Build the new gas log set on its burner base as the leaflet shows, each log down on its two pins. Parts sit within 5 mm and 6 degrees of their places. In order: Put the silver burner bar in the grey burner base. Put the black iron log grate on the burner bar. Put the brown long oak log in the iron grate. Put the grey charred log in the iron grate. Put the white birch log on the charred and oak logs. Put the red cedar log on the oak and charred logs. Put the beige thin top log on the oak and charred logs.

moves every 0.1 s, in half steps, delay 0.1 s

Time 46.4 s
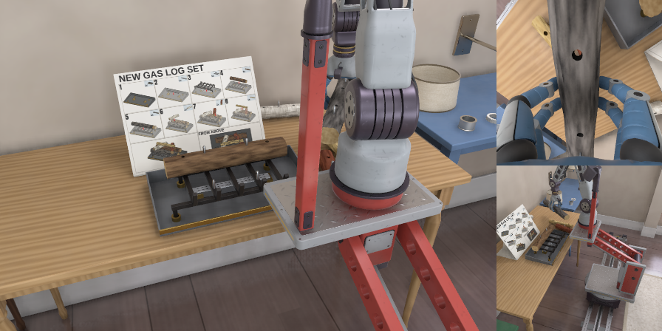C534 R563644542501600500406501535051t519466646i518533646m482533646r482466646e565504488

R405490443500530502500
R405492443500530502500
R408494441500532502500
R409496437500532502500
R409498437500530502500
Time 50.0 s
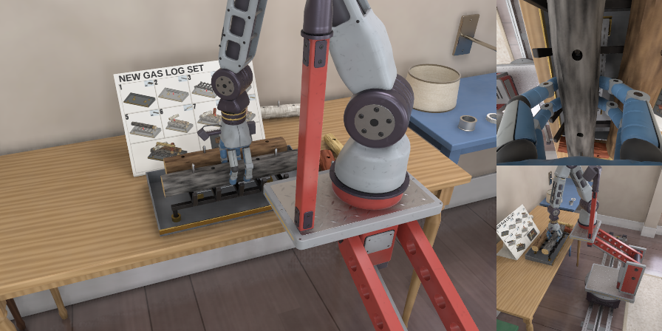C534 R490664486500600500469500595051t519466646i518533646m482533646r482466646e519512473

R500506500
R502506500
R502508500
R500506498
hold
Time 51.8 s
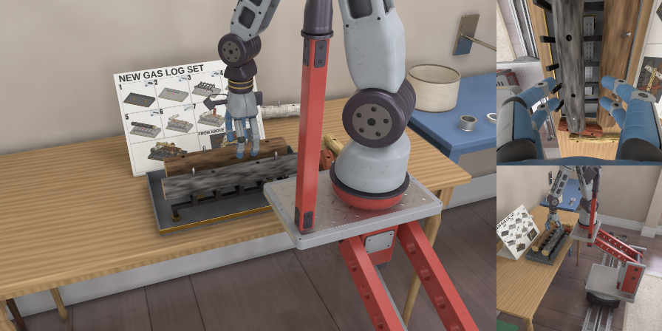C534 R496644493499600500471500596068t519458646i518542646m482542646r482458647e541502467

R551462590500504498500
R550470593500504498500
R547478597500506498500
R544484600502506499500
R542490604502506499500
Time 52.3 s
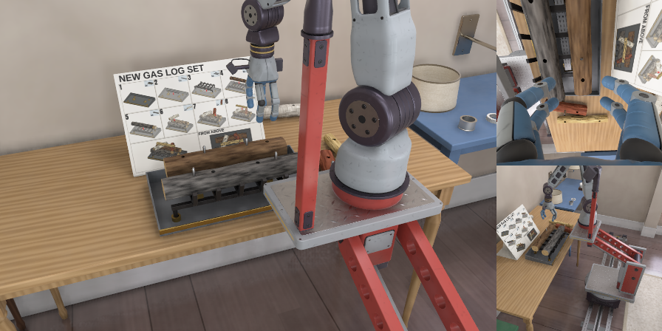C534 R509633516499600499475501597069t519457646i518542646m482542646r482457646e552501470

R539494605
R537500606500504498500
R533502605500506498500
R528506606502506499500
R526510608502504499500
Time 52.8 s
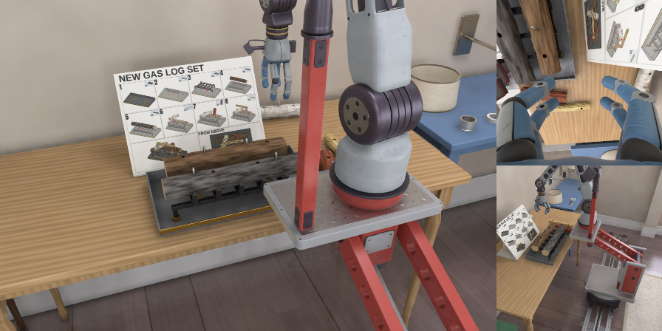C534 R520631545499600499480501598069t519457646i518542646m482542646r482457646e551504484

R524516609500504498500
R520520608500506498500
R516524605502506500500
R512530604502504500500
R509540601502504499500
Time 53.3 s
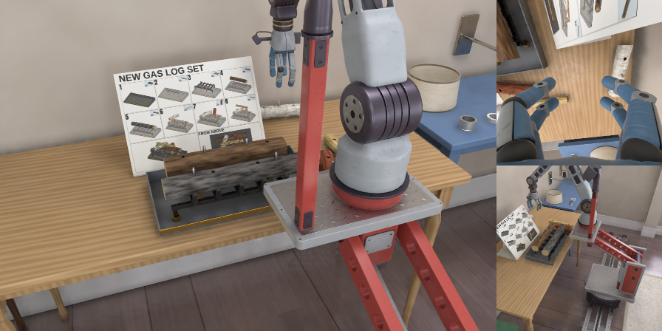C534 R526635574500600499484501599069t519457646i518542646m482542646r482457646e549513505

R504548598502504499500
R501558591502504500500
R499570582502504500500
R498582565
R496586547502502500500
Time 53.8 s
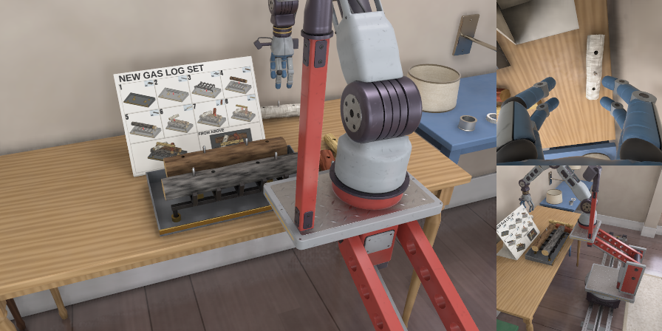C534 R527650600500600499488501599069t519457646i518542646m482542646r482457646e546531527

R497574526
R498554510
R500530502
R500512500
R500502500
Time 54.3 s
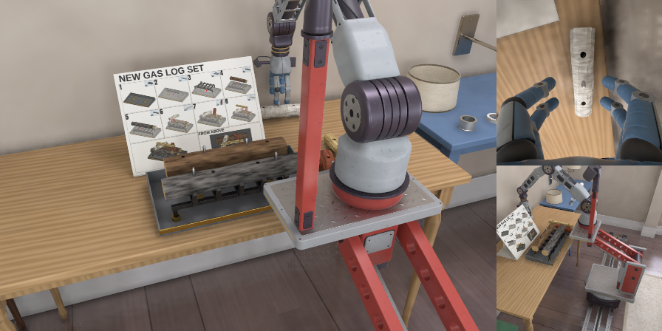C534 R527667606500600500489500599069t519457646i518542646m482542646r482457646e544543537

hold
hold
R499510504t500502500i500498500m500498500r500502500
R498522508t500501500i500499500m500499500r500501500
R498540508t500507500i500489500m500489500r500510500
R499550506t500501500i500499500m500499500r500501500
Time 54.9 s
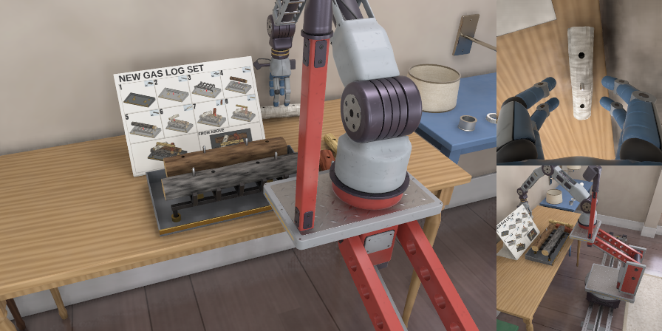C534 R526669607500600500489500599067t519458646i518541646m482542646r482458647e544545538

R499554504t500502500i500497500m500497500r500503500
R499546504t500501500i500502500m500502500r500499500
R500532502t500501500
R500518500
R500508498
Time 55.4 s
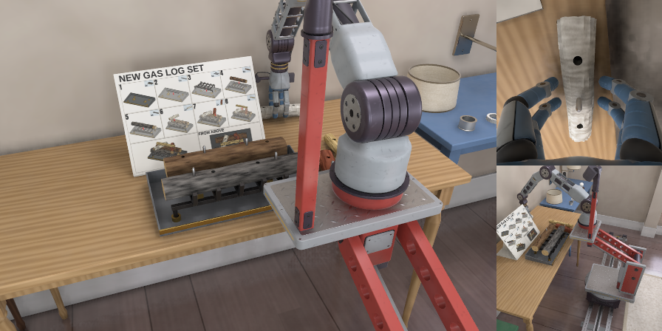C534 R526681609500600500489500599060t519462646i518538646m482538646r482462647e543553543

hold
R500500500
hold
Rt500502500i500498500m500498500r500502500
Rt500505500i500495500m500495500r500505500
Rt500508500i500491500m500491500r500509500
Rt500510500i500489500m500489500r500511500
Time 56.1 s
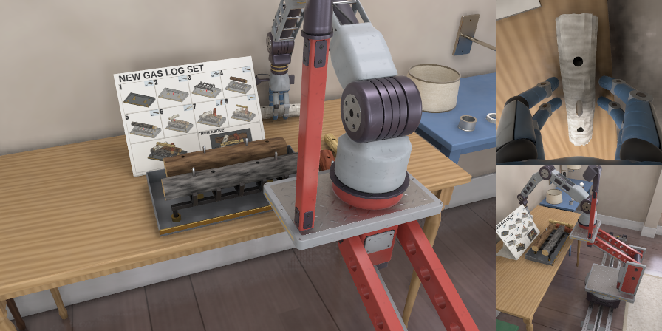C534 R526682608500600500489500599057t519463646i518537646m482537646r482463647e543554543

Ri500493500m500493500r500507500
Rt500506499i500491498m500491498r500509498
Rt500514495i500478493m500478493r500522493
Rt500523491i500466486m500466486r500534486
R500496500t500524491i500465486m500465486r500534486
R500482500
R501462496
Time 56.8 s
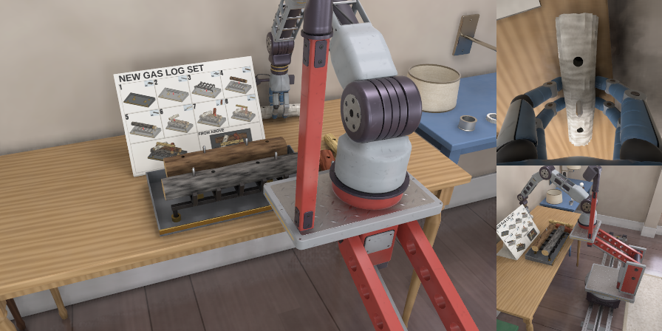C534 R526682608500600500489500599040t519472646i518528646m482528646r482472646e543553543

R508440485500498498500m500467487
R516424471500494498500
R525422451500492500500
R533428434500488500500
R534438422500484500500
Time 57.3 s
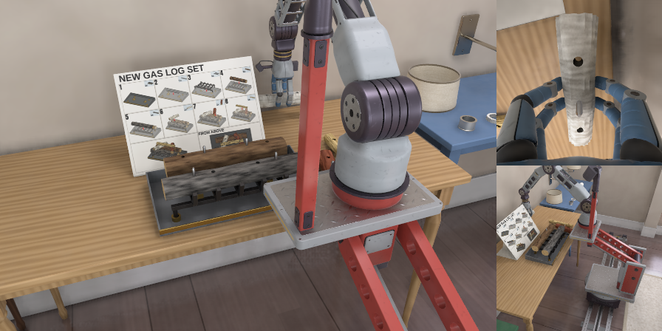C534 R529667602500600501485499599039t519472646i518528646m482528646r482472646e546540535

R532446415498482500500
R529454410498482500500
R528460406498480500500
R523464403498478500500
R515468401498478500500
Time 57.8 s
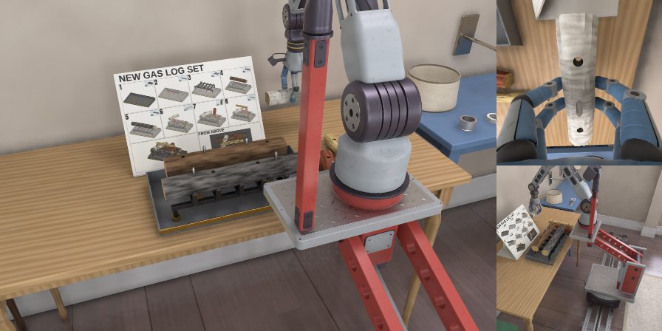C534 R538653579500600501469499595039t519472646i518528646m482528646r482472646e552520516

R507472399500476500500
R504476398498476500500
R496478396498474500500
R485482397498472500500
R476484399498472500500
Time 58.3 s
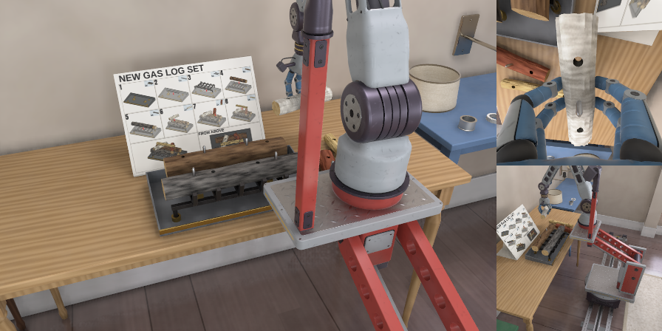C534 R540646551500600501448499585039t519472646i518528646m482528646r482472646e555508496

R470486401498472500500
R459488403498472500500
R449490408500472502500
R439492414500472502500
R432494420498472500500
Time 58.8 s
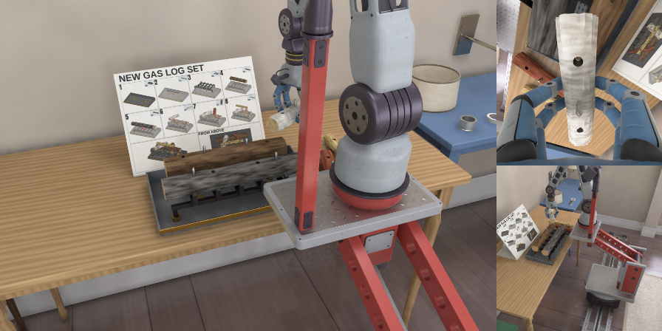C534 R530643524500600501427499568039t519472646i518528646m482528646r482472646e554502477

R424496427498472500500
R418496433498472501500
R413498438498474501500
R407500445498476501500
R403500452498476501500
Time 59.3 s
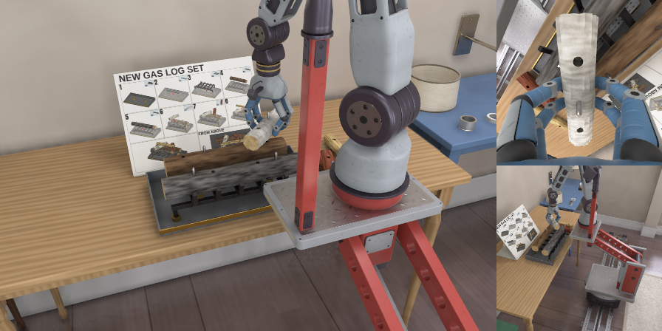C534 R510642504501600501412500547039t519472646i518528646m482528646r482472646e549501469

R401502458498478501500
R398502463500478502500
R394504469500480502500
R397506476498482501500
R404508481498484501500
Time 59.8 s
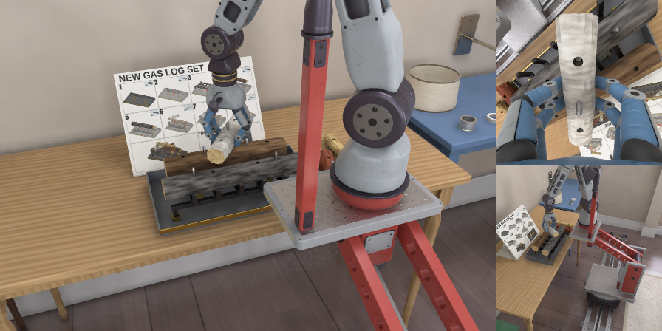C534 R483642493501600501404500528039t519472646i518528646m482528646r482472646e534504468

R424512489500488502500
R450516493500492502500
R476512498
R492506500
hold
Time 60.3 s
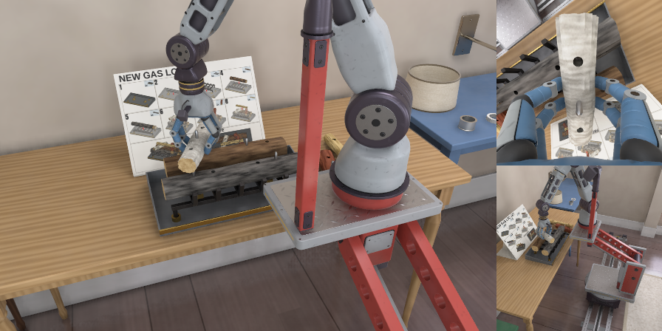C534 R466646490500600500402500518039t519472646i518528646m482528646r482472646e522510469

hold
hold
R500500500
R502506500
R502510500498498500500
R502510500
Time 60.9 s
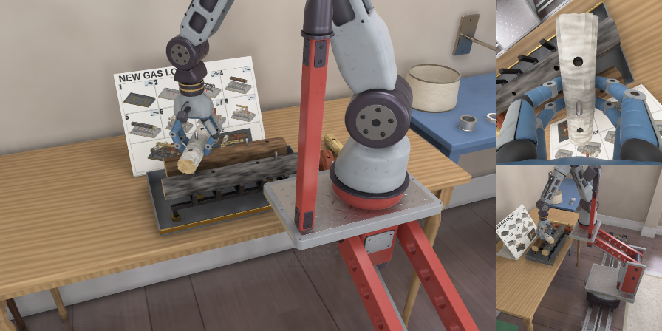C534 R466647490500600500402500518039t519472646i518528646m482528646r482472646e521510470

R500510500
R500510500
R500510500
R500510500
R500510500
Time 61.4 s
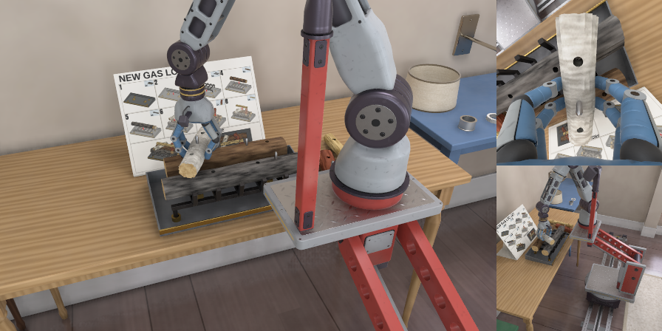C534 R466650490500600499401500517039t519472646i518528646m482528646r482472646e519511471

R500510498
R500510498
R500510500
R500510500
R500510500
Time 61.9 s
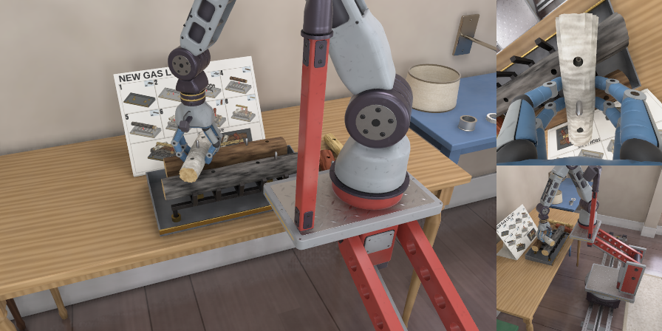C534 R466653490500600499401500517039t519472646i518528646m482528646r482472646e517513472

R500508500
R500506500
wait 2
Rt500514496i500479494m500479494r500521494
R500500500t500502499i500496499m500496499r500504499
Rt500499500i500501500m500501500r500499500
R500496500
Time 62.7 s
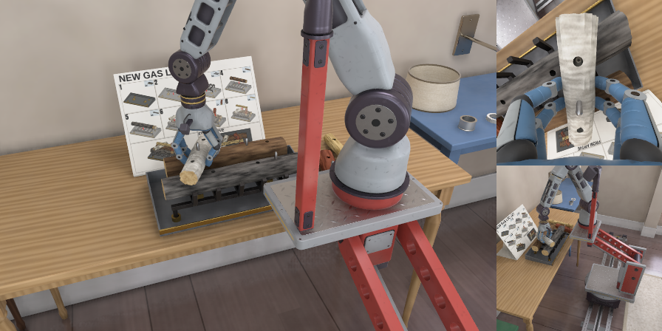C534 R466654490500600499401500517042t519471646i518529646m482529646r482471646e516513472

R500486500t500499500
R500474500i500501500m500501500r500499500
R500452500t500496500i500503500m500503500r500497500
R500436500t500492500i500508500m500508500r500491500
R500430500t500489500i500511500m500511500r500488500
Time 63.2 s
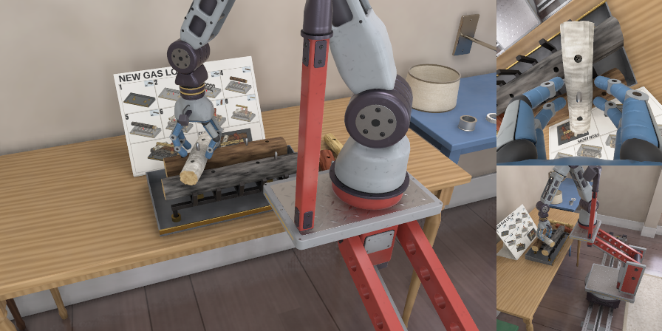C534 R466646490500600499401500517047t519468646i518532646m482532646r482469646e520511470

R500434500500500500500t500492501m500509501
R500448500
R500466500r500498500
R500484500
Ri500501501
